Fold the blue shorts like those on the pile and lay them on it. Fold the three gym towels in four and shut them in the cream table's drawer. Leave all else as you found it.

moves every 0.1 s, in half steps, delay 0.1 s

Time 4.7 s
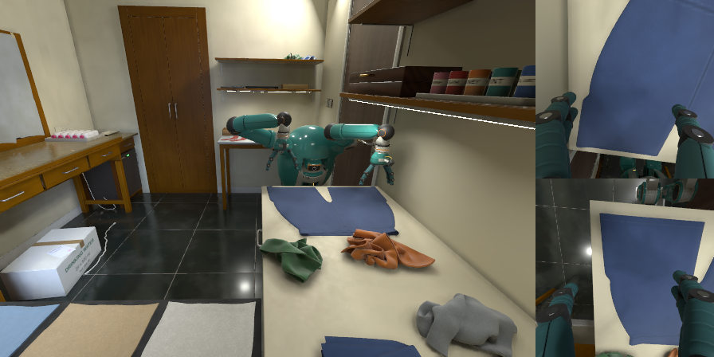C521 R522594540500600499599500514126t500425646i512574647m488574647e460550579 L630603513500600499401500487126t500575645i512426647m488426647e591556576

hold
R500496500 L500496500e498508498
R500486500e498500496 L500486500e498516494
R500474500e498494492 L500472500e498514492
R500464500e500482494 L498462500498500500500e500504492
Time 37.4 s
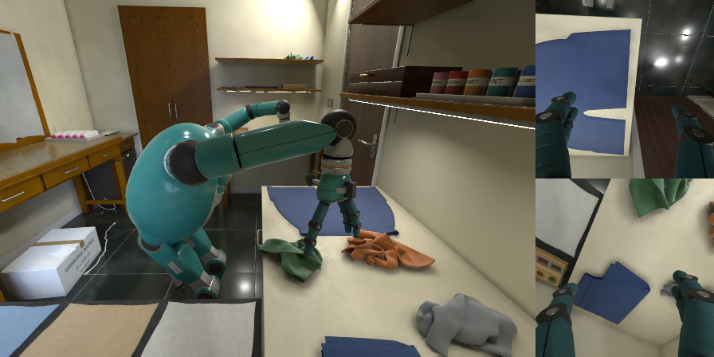C521 R537576362504599486581505559126t500425646i512574647m488574647e462537370 L532581566517598500500500600126t500575645i512426647m488426647e477536625

R501508544502468502500t500512500i500488500m500488500 L492508497502516504500t500488500i500512500m500512500
R500510554502464504500t500511500i500489500m500489500 L490510497502518504500t500489500i500511500m500511500
R501510552504464504500t500509499i500490499m500490499 L492512497502518504500t500491499i500511499m500511499
R501512550504462502500t500507500i500489500m500489500 L492510499502518504500t500493500i500511500m500511500
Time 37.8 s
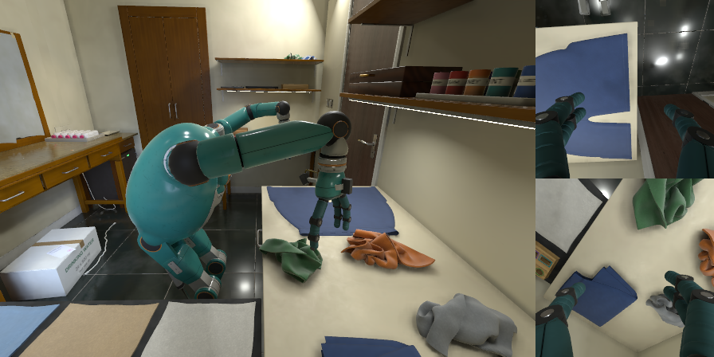C521 R537577370504599488569506572110t500436646i512563647m488563647e462537370 L531582566515599499509499600110t500564646i512437647m488437647e477537625

R501512550502462502500t500506500i500489500m500489500 L490510497502518504500t500494500i500511500m500511500
R501510550502464504500t500506500i500488500m500488500 L490510497502518504500t500494500i500512500m500512500
R501510552504462504500t500507500i500489500m500489500 L490510497502518504500t500493500i500512500m500512500
R501510552504462504500t500507500i500489500m500489500 L492510497502518504500t500492500i500512500m500512500
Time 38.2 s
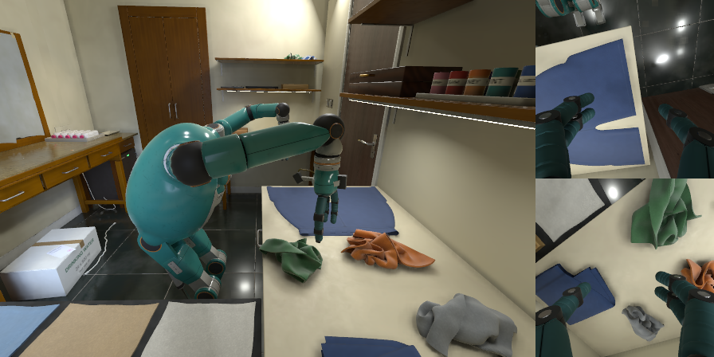C521 R537580382505599491542506590086t500445646i512548647m488548647e463537370 L529585565512599499525498597086t500555646i512452647m488452647e477537625

R501510552504462502500t500508500i500488500m500488500e508496505 L492510497500518504500t500492500i500512500m500512500
R501510552504464502500t500508500i500488500m500488500e511492507 L490510497500518504500t500491500i500512500m500512500
R501510550502464504500t500509500i500495500m500495500e515498508 L490510497502518504500t500491500i500505500m500505500
R503510551502462504500t500509500i500495500m500495500 L492510497502518504500t500491500i500505500m500505500
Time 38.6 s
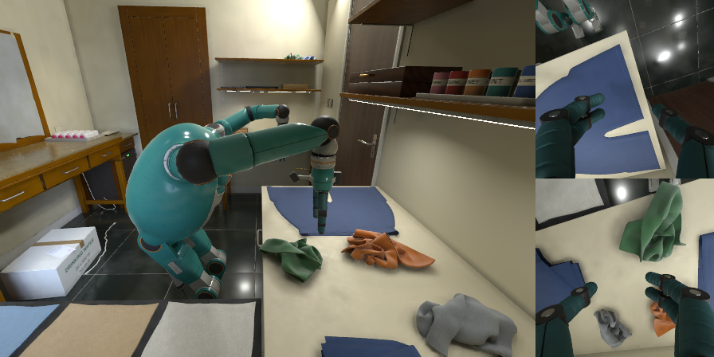C521 R537582394505600494515505599063t500454646i512535647m488535647e465537371 L526587564509600498538499593062t500545646i512466647m488466647e477538626

R503512553504462504500t500510500i500496500m500496500 L492512497502518504500t500489500
R501510552504464502500t500500499i500498500m500498500 L490510497502518504500t500498500i500503500m500503500
R499510550502464502500t500508499i500492499m500492499 L490510497502518504500t500489498i500511498m500511498
R501510550502462504500t500504500i500499500m500499500 L490510497502518504500t500498500i500501500m500501500
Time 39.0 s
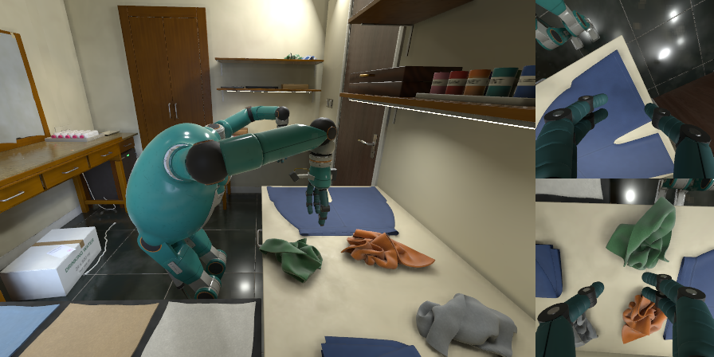C521 R538584405504600497487504599053t500462645i512531647m488531647e469537373 L524589564505600499550499586050t500537646i512469647m488469647e478539625

R503510553504462504500t500505500 L490510497502520504500t500487497i500507498m500507498
R501510550504464502500t500503500 L492510497502518504500t500500501i500495501m500495501
R501510550502464502500 L492510497502518504500
R501510550502462504500 L490510497502518504500t500504501i500495501m500495501
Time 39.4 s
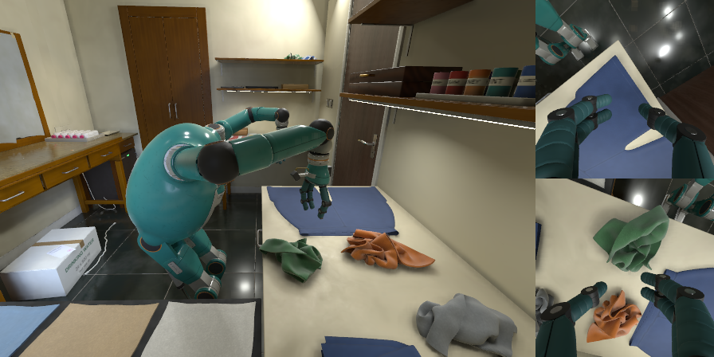C521 R538586416502600499459502591045t500467645i512530647m488530647e475538375 L523591563502600499562499578039t500529645i512473646m488473646e479540625

R501512550502462504500 L490512497502520504500
R501524548502464502500 L488520497500524504500e498500502
R501534546502464500500 L486528497500526502500
R499538544502464500500 L484530496500528500500
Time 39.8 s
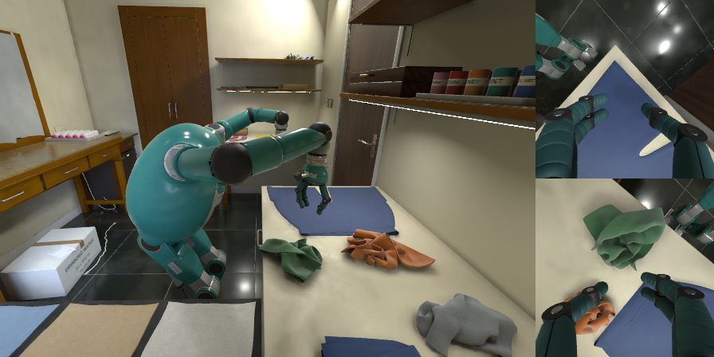C521 R538591427500600500435500576045t500468645i512530647m488530647e481540379 L520595563500600500574500567045t500532645i512470647m488470647e479541625

R499538544500464500500 L482532496498530500500
R499540544500464500500e522508516 L484532496498530500500
R499538544500464500500 L484532496500528500500
R500538542502464500500 L484532496500528500500
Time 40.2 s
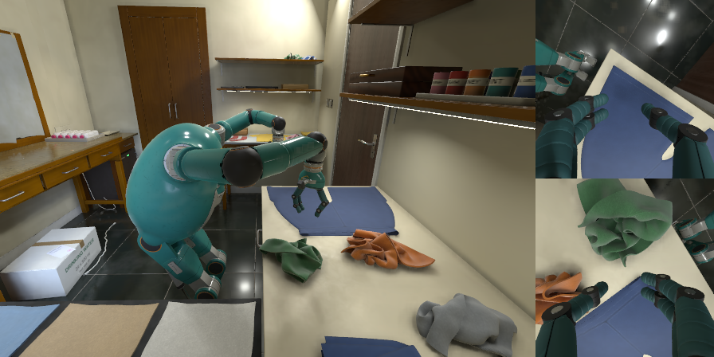C521 R538599437500600500417500555045t500468645i512530647m488530647e486543382 L517602562500600500587500549045t500532645i512470647m488470647e478543626

R500540542502464500500 L482534496500530500500
R500540542500466498500 L484532498500530500500
R499538544500464498500 L484532496498530500500
R499538544500464500500 L484532496500530500500
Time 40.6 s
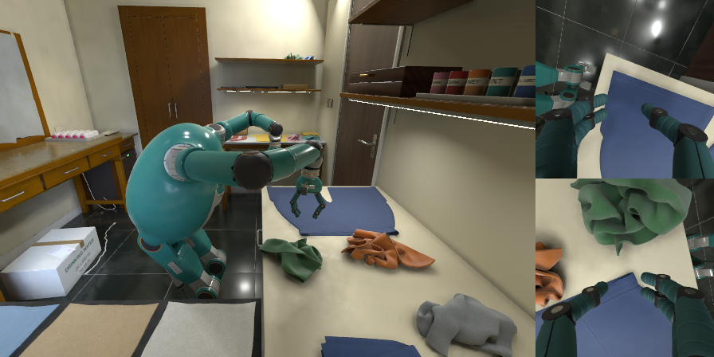C521 R538608447500600500405500531045t500468645i512530647m488530647e492547387 L513609561500600500596500528045t500532645i512470647m488470647e478545627

R499538544502466500500 L484532496500528500500
R499540544502464500500 L482532496500528502500
R500538540500466500500 L484530496500528500500
R501522524500480500500 L490518497498516500500
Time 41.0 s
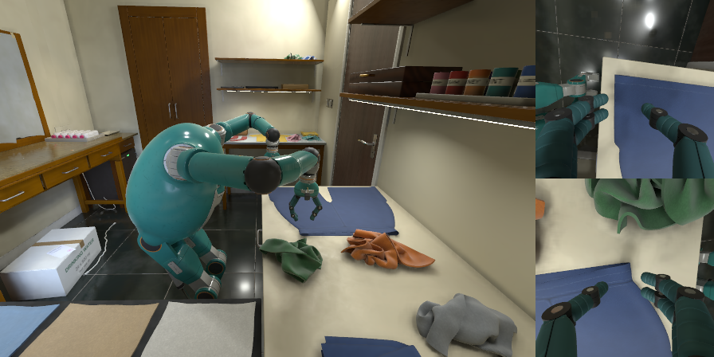C521 R538616456500600500400500504045t500468645i512530647m488530647e498552392 L510617560500600500600500507045t500532645i512470647m488470647e478548627

R501506508
L500500500500500500500
L500500500
R500502500 L500504500
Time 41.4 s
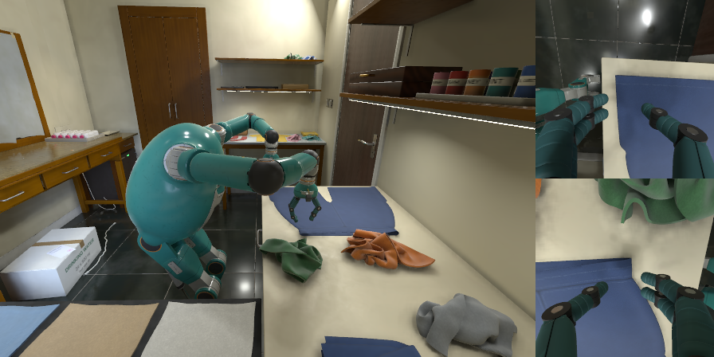C521 R538618458500600500400500499045t500468645i512530647m488530647e500553394 L509618560500600500600500502045t500532645i512470647m488470647e478549628

R502518500 L500520498
R506538499 L500536496
R508546499 L501544494
R508542499 L500542496
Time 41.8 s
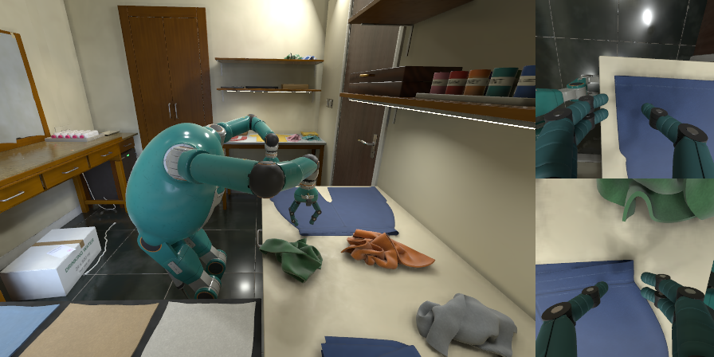C521 R539622458500600500400500499045t500468645i512530647m488530647e500556395 L509622560500600500600500502045t500532645i512470647m488470647e479551627

R502532498 L498530498
R500518500 L498518498e504502498
R500510500e502498502 L500512500
R500512500 L500510500
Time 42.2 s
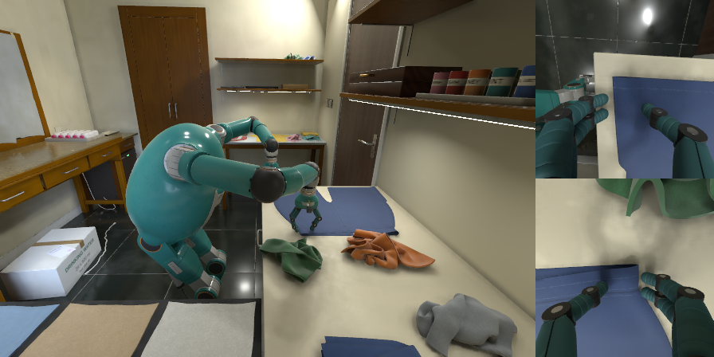C521 R540630458500600500400500499045t500468645i512530647m488530647e501559395 L509630559500600500600500502045t500532645i512470647m488470647e481554627

R502510500 L500510500
R500512500 L500512500
L500508500
R498508500t500499501
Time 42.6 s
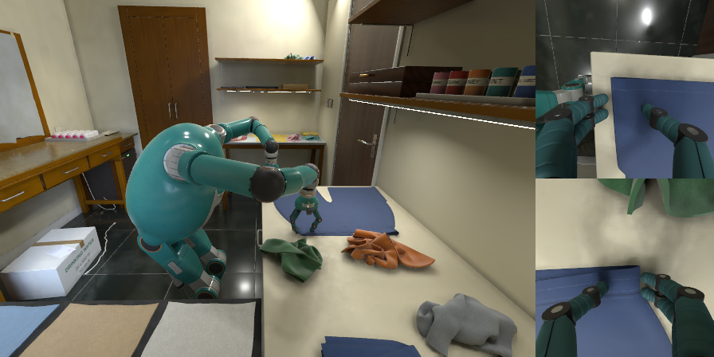C521 R540631458500600500400500499044t500469645i512530647m488530647e501559396 L509631559501600500600499502044t500531645i512470647m488470647e481555626

Lt500501501
hold
Rt500503501i500495500m500495500 Lt500497501i500504500m500504500
Rt500504501 Lt500496501i500505500m500505500
Ri500494500m500494500 Li500505500m500505500
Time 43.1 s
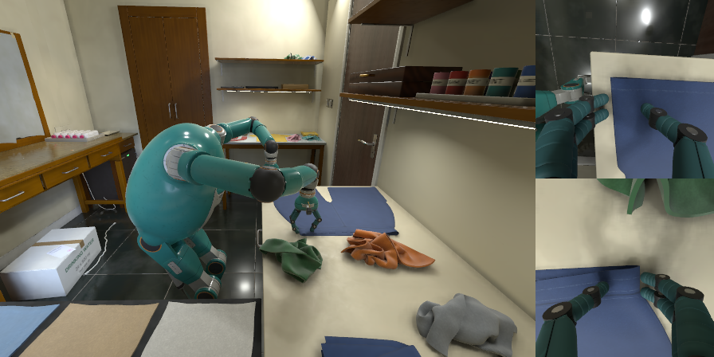C521 R540631458501600500400501499041t500470645i512528647m488528647e501559395 L509631559501600500600499502042t500530645i512471647m488471647e481555626

Rt500505500i500494500m500494500 Lt500495500i500505500m500505500
Rt500506500i500494500m500494500 Lt500495500i500505500m500505500
R496508500t500501500i500494500m500494500 Lt500499500i500505500m500505500
Ri500494500m500494500 Li500505500m500505500
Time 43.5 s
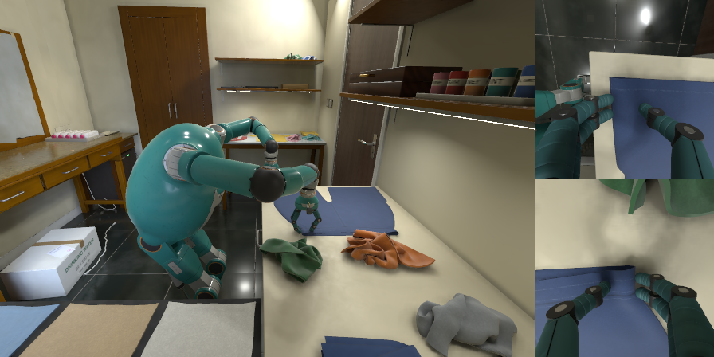C521 R541631458501600500400501499032t500472646i512522647m488522647e501559395 L509631559502600500600498502033t500528646i512477647m488477647e481555626

Ri500494500m500494500 Li500505500m500505500
Ri500494500m500494500 Li500505500m500505500
Ri500494500m500494500 Li500505500m500505500
Ri500494500m500493500 Li500505500m500505500
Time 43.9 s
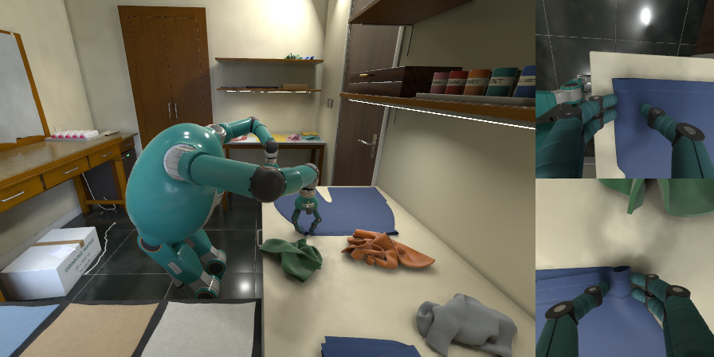C521 R540631458501600500400501499027t500471646i512516647m488516647e501559395 L509631559502600500600498502029t500529645i512483647m488483647e481555626

Ri500493499m500493499 Li500505500m500505500
Ri500493499m500493499 Li500505500m500505500
Ri500494499m500493499 Li500506500m500505500
Ri500495500m500494500 Li500506500m500505500
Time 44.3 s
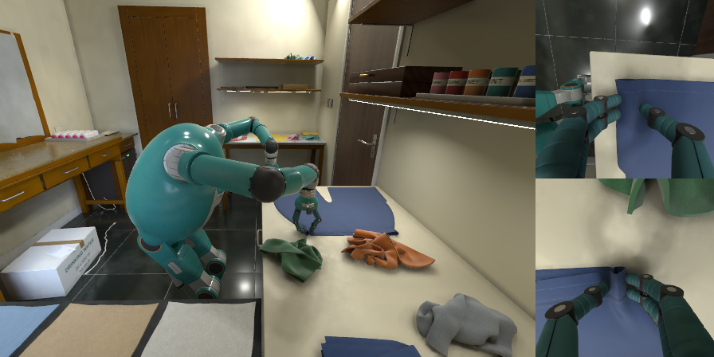C521 R540631458501600500400501499021t500471646i512509647m488509647e501559395 L509631559502600500600498502024t500529645i512488647m488488647e481555626

Ri500495500m500494500 Li500506500m500506500
Ri500495500m500494500 Li500506500m500506500
Ri500494500m500494499 Li500506499m500506499
Rt500512497i500492496m500491495 Li500506499m500506499
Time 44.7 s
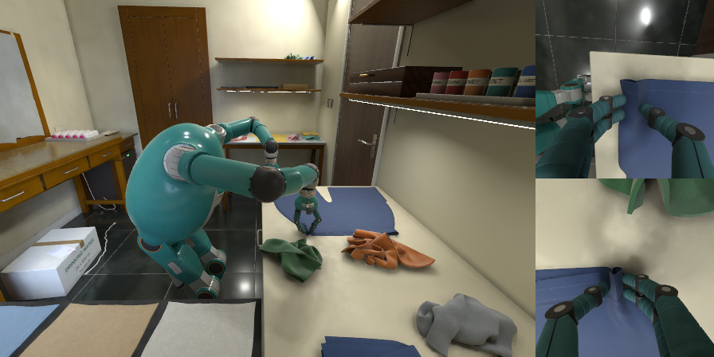C521 R540631458501600500400501499016t500471646i512504647m488504648e501559395 L509631559502600500600498502017t500529645i512495647m488494647e481555626

Rt500524492i500484491m500483490 Lt500494499i500505498m500505498
Rt500532486i500480487m500479487 Lt500482495i500511494m500512494
Rt500526488i500483490 Lt500472489i500518489m500519489
Rt500524489m500484491 L496506502t500472488i500518489m500521488
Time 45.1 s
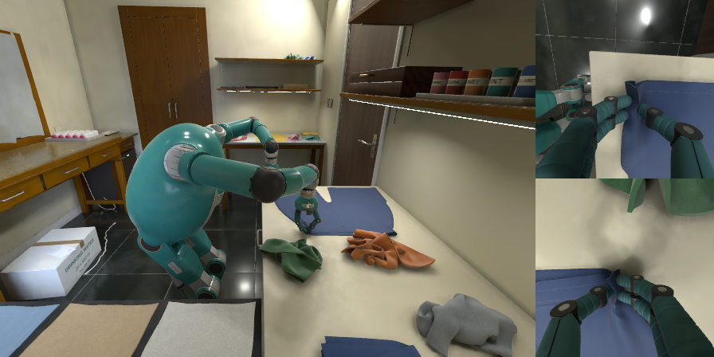C521 R540631458500600500400500499000t500481643i512497643m488496643e501559396 L509631559501600500600499502004t500522644i512503644m488499646e481555626

Lt500478490i500516491
Rm500484491 L498502502
Lt500478490
Li500516491
Lm500515491
Rm500484490
Ri500484490
Li500516490
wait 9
R496488498 L494490501
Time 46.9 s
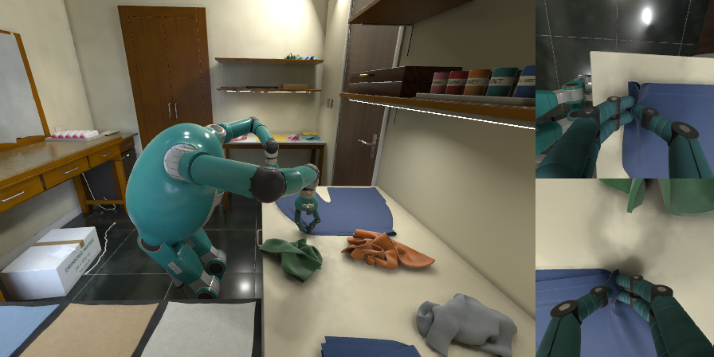C521 R540631458500600500400500499000t500481643i512496644m488495643e501559396 L509631559501600500600499502000t500518643i512505644m488505643e481555626

R492474497 L492476501
R492466499 L492468501t500478490m500516491
R492466499 L492466501i500516490
R492468497 L492466501
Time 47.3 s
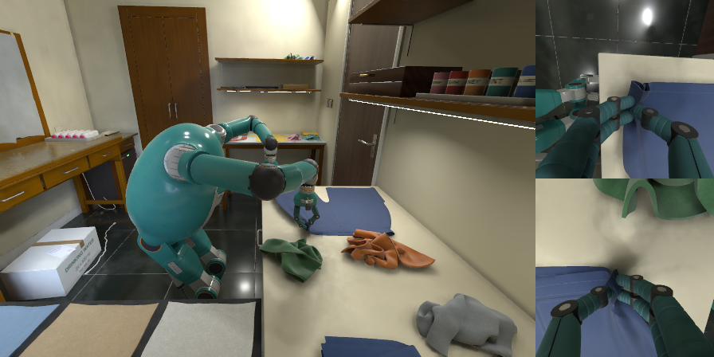C521 R539626458500600500400500499000t500481643i512496644m488495644e500557395 L508626559500600500600500502000t500518643i512505644m488505643e480553627

R494470499 L492468499t500477489
R496480500 L496480500m500516490
hold
hold
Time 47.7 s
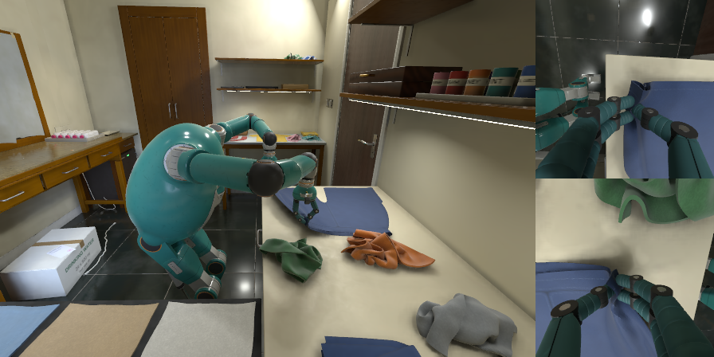C521 R537620458500600500400500499000t500481643i512496644m488495644e499554394 L506620559500600500600500502000t500518643i512505644m488505644e478550627

hold
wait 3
R484496498 L482496500
R466490498 L466490500
R458488498 L458488500
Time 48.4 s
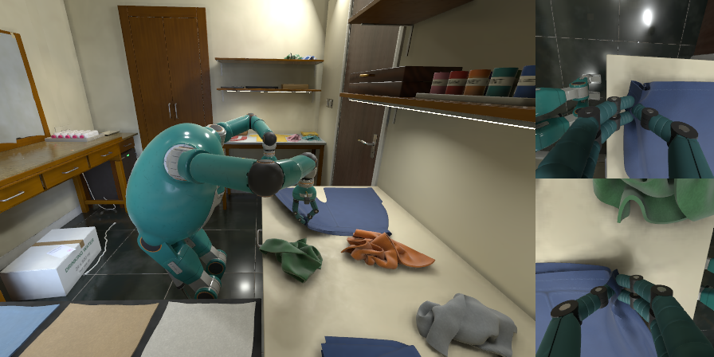C521 R536620458500600500400500499000t500481643i512496644m488495644e499554393 L505620559500600500600500502000t500518643i512505644m488505644e478550628

R458488500 L460488498
R464490498e491496491 L474492499e491522507
R466490498e489486489 L490496501e493532507
R474492499 Le497520506
